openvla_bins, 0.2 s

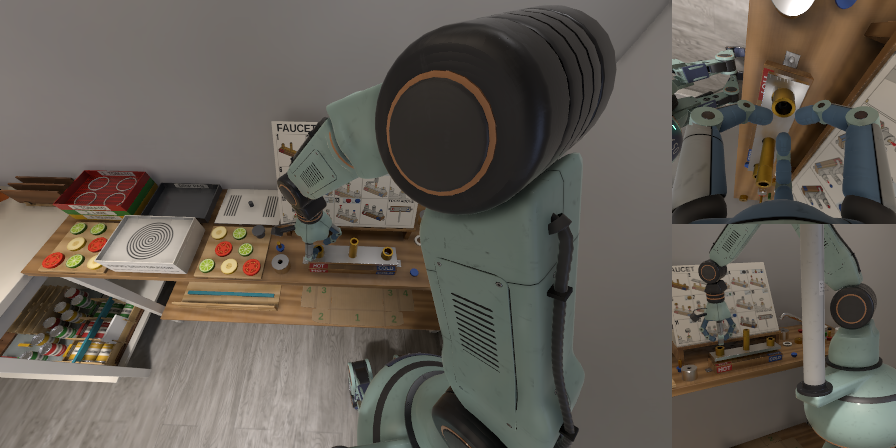R -50 60 668, 7 55 83, 27 -81 52, 28, tips 0 -22 132, 19 11 132, -20 11 133. Base. Camera 689, 0 -57 -82

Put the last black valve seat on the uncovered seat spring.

134 117 120 132 120 119 110 128 116 134 143 138 139 113 138 139 128 128 128
